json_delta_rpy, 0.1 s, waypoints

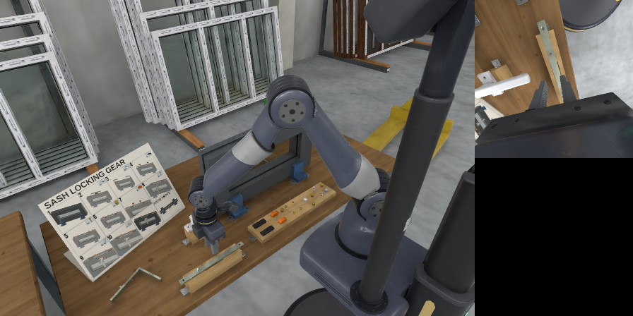R 345 357 854, -1 -1 -100, -100 2 1, 27. Base. Camera -236 648 1629, 67 -47 -57, -61 -79 -6

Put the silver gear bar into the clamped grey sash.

{"arm": {"position": {"x": -4.4, "y": 5.2, "z": -24.8}, "rotation": {"roll": 0.0, "pitch": -0.5, "yaw": 0.7}, "grip": 0.24}}
